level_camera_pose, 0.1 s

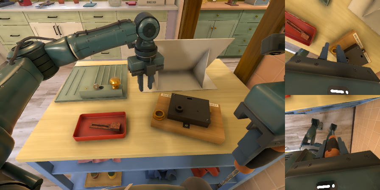R 169 203 94, 0 100 -1, 99 1 15, 33. L 11 319 402, 0 100 1, 93 -1 37, 25. Base. Head 19 42. Camera 469, 0 67 74, 100 0 0
R542551274500600499599501515033 L503580351500600501593499537025 B500500500 E500500

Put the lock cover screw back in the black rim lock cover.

R542551274500600499599500515000 L490580356500600501593500536025 E499500
